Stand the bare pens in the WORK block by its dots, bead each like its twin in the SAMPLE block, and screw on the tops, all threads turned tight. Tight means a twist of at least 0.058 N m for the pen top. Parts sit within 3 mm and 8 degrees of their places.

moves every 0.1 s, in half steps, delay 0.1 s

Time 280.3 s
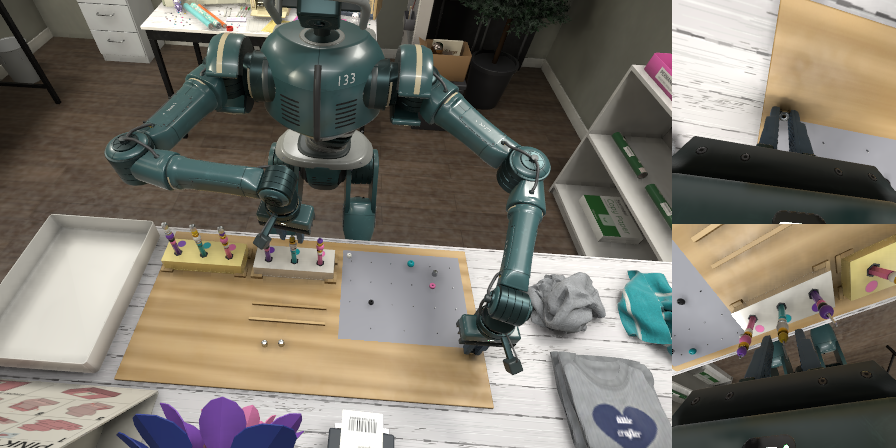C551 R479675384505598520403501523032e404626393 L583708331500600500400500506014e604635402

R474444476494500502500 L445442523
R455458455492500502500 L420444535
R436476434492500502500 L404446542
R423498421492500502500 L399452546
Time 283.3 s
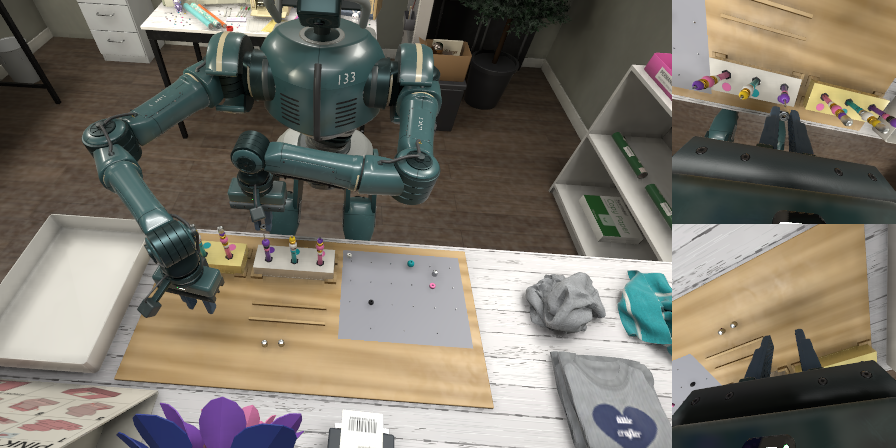C551 R436679340500600500403500523032e391625400 L464669384500600500400500506014e538622380

L496528496
L498530496
L500526498
L500530500
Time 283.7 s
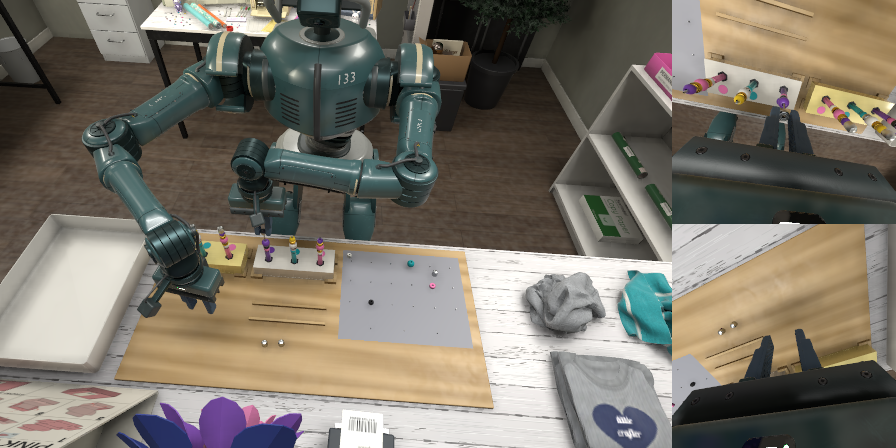C551 R436680340500600500403500523032e391625400 L463674383500600500400500506014e538625380

L500532500
L500522500
L502510500
hold
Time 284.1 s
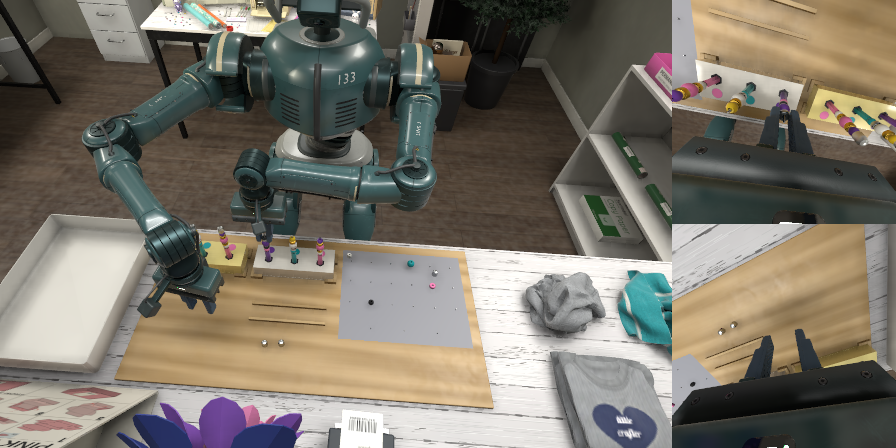C551 R436680340500600500403500523032e391625400 L463679383500600500400500506014e538627380

L500502500
hold
hold
hold
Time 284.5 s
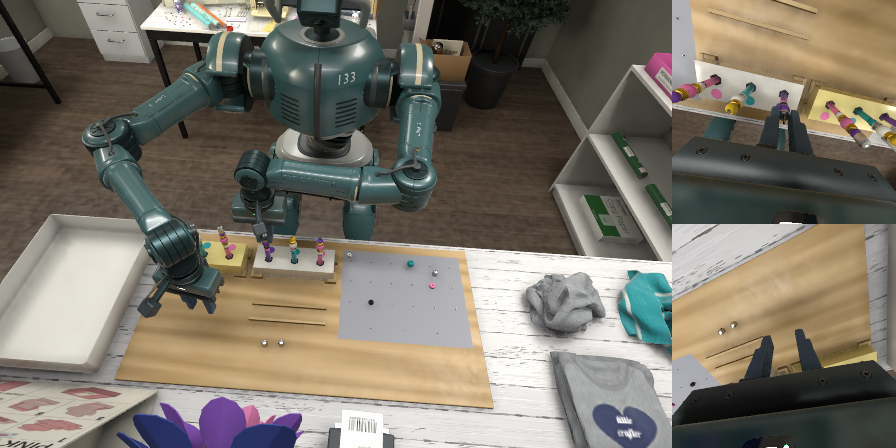C551 R436679340500600500403500523032e391625400 L463680383500600500400500506014e539627380

R500500500500500500497 L500500500500500500514
hold
hold
hold
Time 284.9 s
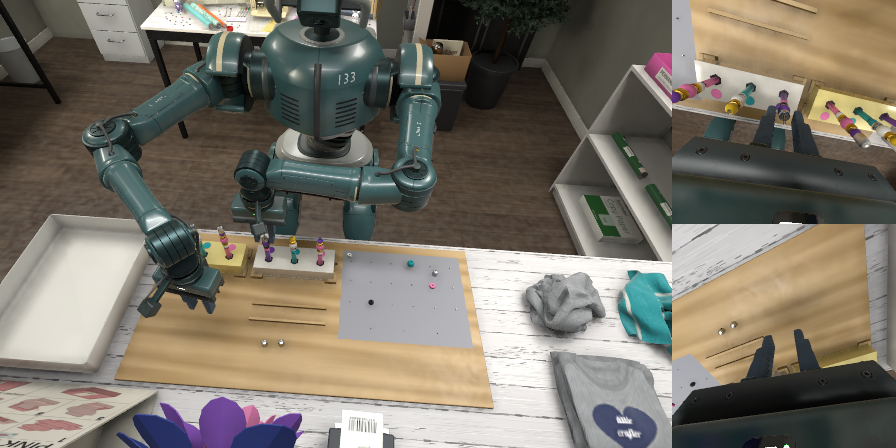C551 R436679340500600500403500523029e391625400 L463680383500600500400500506027e539627380

L500486500
L502462500
L508436499500498500500
L520420499500496500500
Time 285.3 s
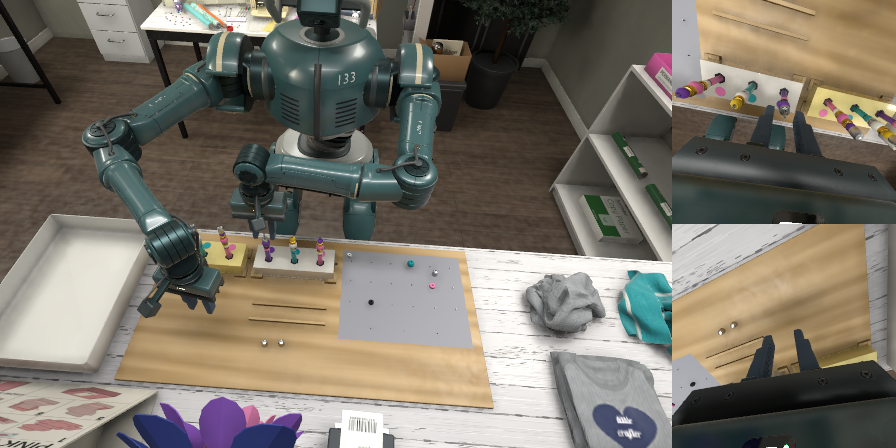C551 R436680340500600500403500523029e391625400 L464673383500600500400500505028e539623379

R502488502500498500500 L540420497500494500500
R504464504500496500500 L560434498500494500500
R515436509500494500500 L578454497500494498500
R531416520500492500500 L594476498500494498500
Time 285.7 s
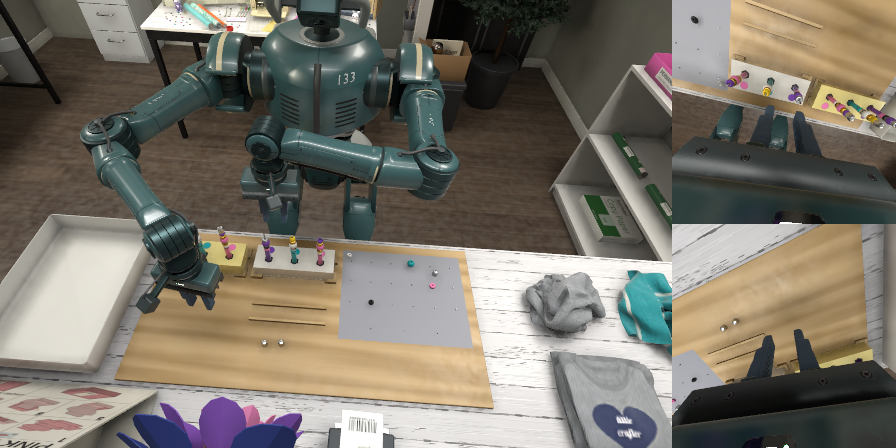C551 R438672341500600500402500520029e391622400 L476658383500600500400500501028e550617379

R550414533500490500500 L608494497502494500500
R567422546500490500500 L616510497502494500500
R580438555502490500500 L618522497500494498500
R588452561502490500500 L616532497500494498500
